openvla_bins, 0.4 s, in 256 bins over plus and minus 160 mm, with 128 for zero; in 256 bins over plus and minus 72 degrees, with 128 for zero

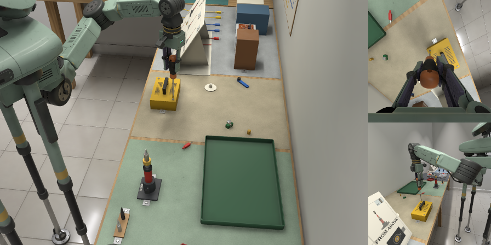R -44 -219 1453, -1 74 67, -81 -40 44, 31. Base. Camera 1038, 0 -74 -67

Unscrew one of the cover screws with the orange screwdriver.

127 132 132 128 160 157 0 128 128 128
